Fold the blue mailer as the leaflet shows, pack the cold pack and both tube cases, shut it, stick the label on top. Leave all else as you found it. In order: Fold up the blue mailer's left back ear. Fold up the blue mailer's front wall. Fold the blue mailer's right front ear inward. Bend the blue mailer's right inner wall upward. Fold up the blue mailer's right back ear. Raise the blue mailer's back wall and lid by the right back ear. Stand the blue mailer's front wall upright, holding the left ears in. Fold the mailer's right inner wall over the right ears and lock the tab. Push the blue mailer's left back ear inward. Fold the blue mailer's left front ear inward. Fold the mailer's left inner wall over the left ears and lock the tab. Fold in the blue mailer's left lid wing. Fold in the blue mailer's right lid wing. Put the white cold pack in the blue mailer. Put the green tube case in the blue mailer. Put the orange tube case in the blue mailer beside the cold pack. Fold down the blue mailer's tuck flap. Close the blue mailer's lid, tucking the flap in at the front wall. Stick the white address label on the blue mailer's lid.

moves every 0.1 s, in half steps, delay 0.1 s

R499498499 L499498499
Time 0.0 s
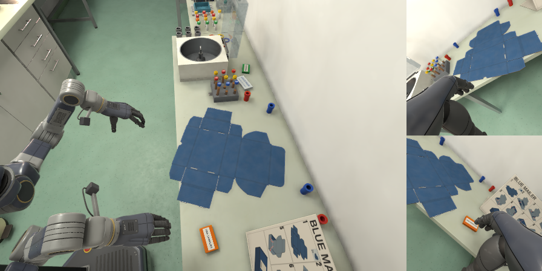C555 R458660277500600500597500525096t515488623i521606624m504606625r487607622l472604602e379662265 L422663374500600500403500475096t515512623i521394624m504394625r487393622l472396602e340664364

R497494497 L499494499
R499484496e500486500 L499484496e500486500
R500470497e500470500 L499470496e499472499
R499458499e500460500 L497456497e500460500
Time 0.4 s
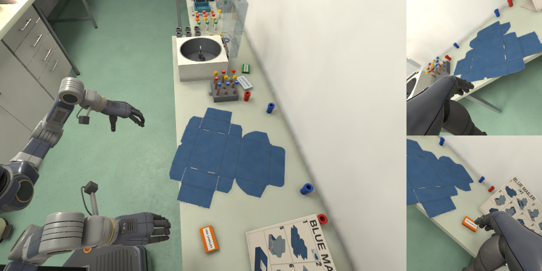C555 R459656277500600500597500525096t515488623i521606624m504606625r487607622l472604602e379658265 L422660374500600500403500475096t515512623i521394624m504394625r487393622l472396602e340661364

R497450497e504454502 L497448497e503454503
R497452497e503456500 L499452499e503456503
R500456497e501458501 L499456499e503458500
R499460499e500460500 L499458499e500460500
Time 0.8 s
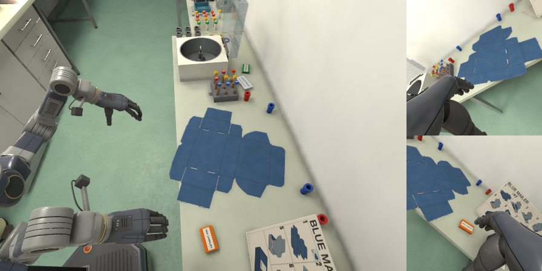C555 R458646277500600500597500525096t515488623i521606624m504606625r487607622l472604602e380648266 L421649374500600500403500475096t515512623i521394624m504394625r487393622l472396602e340651364

R497460497e500462500 L500458497e500462500
R497462497e500462500 L497460497e500464500
R499462496e500464500 L497462497e500466500
R499462499e500464500 L497462497e500464500
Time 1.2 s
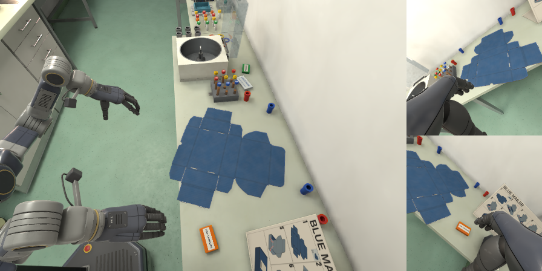C555 R458637277500600500597500525096t515488623i521606624m504606625r487607622l472604602e380640266 L421641374500600500403500475096t515512623i521394624m504394625r487393622l472396602e340642365

R499464499e500464500 L500464497e500464500
R499466496e499466499 L500464497e500466500
R499470496e497468497 L497468497e499470496
R499480499e497478497 L497478497e496478496
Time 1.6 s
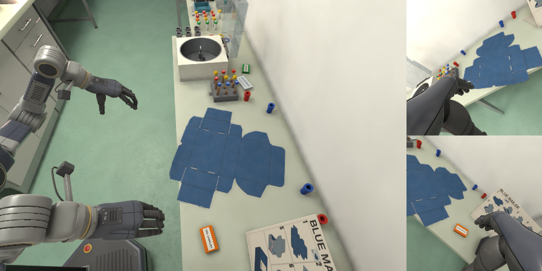C555 R459630277500600500597500525096t515488623i521606624m504606625r487607622l472604602e380634266 L422634374500600500403500475096t515512623i521394624m504394625r487393622l472396602e340636365

hold
R497498497
hold
hold
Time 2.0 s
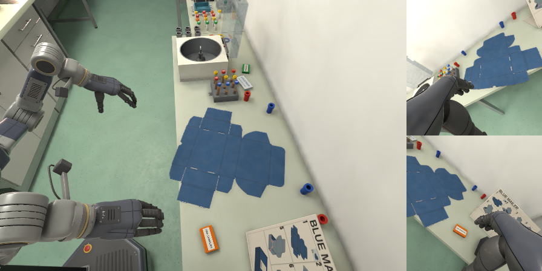C555 R458629277500600500597500525096t515488623i521606624m504606625r487607622l472604602e379631265 L422633374500600500403500475096t515512623i521394624m504394625r487393622l472396602e340634364

hold
hold
B501504498
B502509496
B503514494
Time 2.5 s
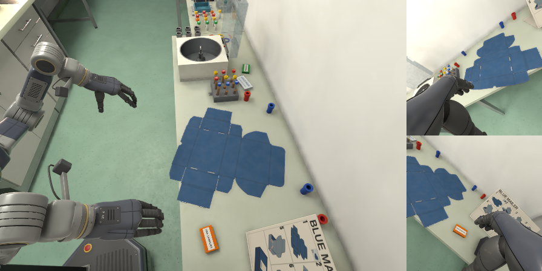C555 R458629277500600500597500525096t515488623i521606624m504606625r487607622l472604602e379631266 L422632374500600500403500475096t515512623i521394624m504394625r487393622l472396602e340633365

B504519492
B505524490
B506528488
B507533486
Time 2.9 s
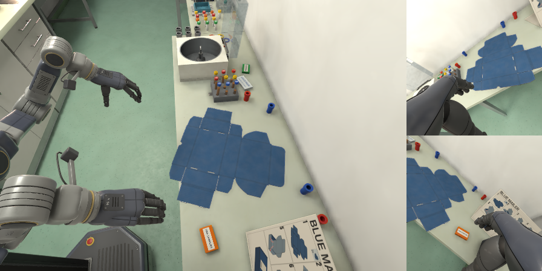C555 R459629285500600500598500522096t515488623i521606624m504606625r487607622l472604602e380631276 L426633384500600500402500478096t515512623i521394624m504394625r487393622l472396602e344634376

B508537483
B510541482
B511544481
B511548479
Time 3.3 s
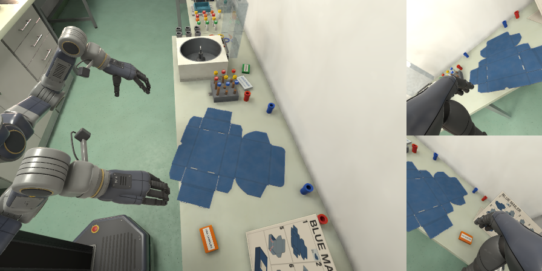C555 R461629297500600500599500516096t515488623i521606624m504606625r487607622l472604602e382631293 L433632398500600500401500484096t515512623i521394624m504394625r487393622l472396602e351633395

B511551477
B512554476
B513556476
B513558475
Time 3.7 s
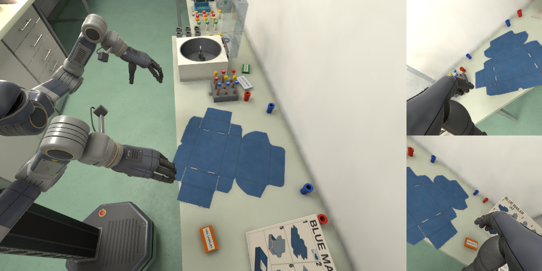C555 R465629314500600500600500509096t515488623i521606624m504606625r487607622l472604602e385631315 L444632416500600500400500491096t515512623i521394624m504394625r487393622l472396602e362633419

B514559474
B514560473
B514561473
B514562473
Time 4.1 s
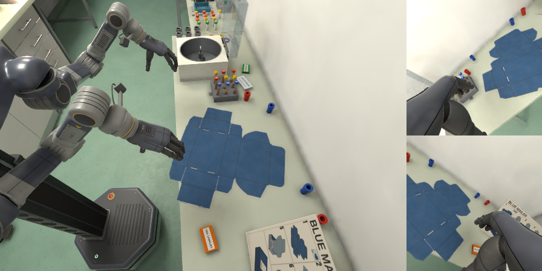C555 R470629329500600500600500502096t515488623i521606624m504606625r487607622l472604602e389631333 L457633432500600500400500498096t515512623i521394624m504394625r487393622l472396602e373633438

B515562473
B515561473
B514560473
B513558474
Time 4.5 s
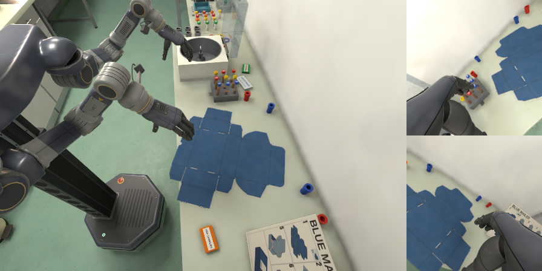C555 R478629349500600500600500492096t515488623i521606624m504606625r487607622l472604602e399631364 L474633453500600500400500508096t515512623i521394624m504394625r487393622l472396602e394633470

B513557475
B513555476
B512552477
B511549479
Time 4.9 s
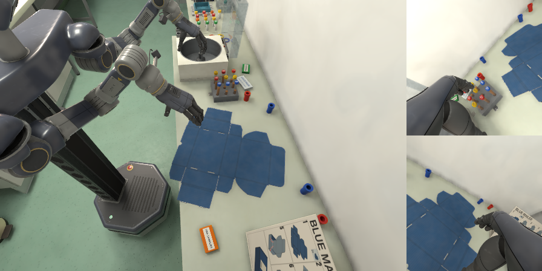C555 R485629365500600500599500485096t515488623i521606624m504606625r487607622l472604602e408631385 L490633469500600500401500515096t515512623i521394624m504394625r487393622l472396602e411633491

B511546480
B510543481
B509539483
B507535485
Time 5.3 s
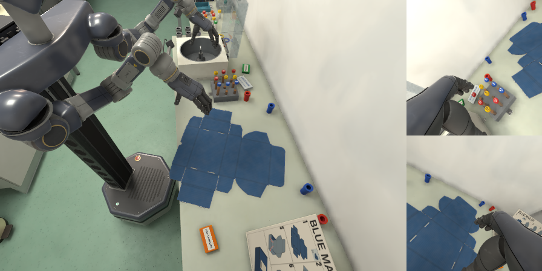C555 R492629376500600500598500479096t515488623i521606624m504606625r487607622l472604602e416631401 L503633480500600500402500521096t515512623i521394624m504394625r487393622l472396602e425633507

B506531486
B506526488
B505521491
B504516493
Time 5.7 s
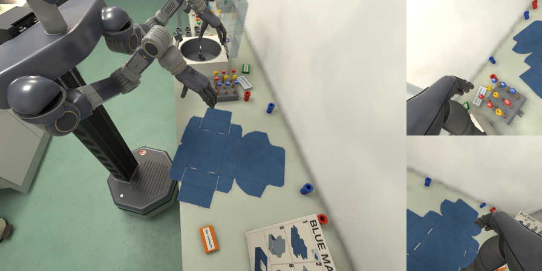C555 R497629383500600500597500476096t515488623i521606624m504606625r487607622l472604602e422631411 L511633486500600500403500524096t515512623i521394624m504394625r487393622l472396602e434633516

B502512495
B501507497
hold
hold
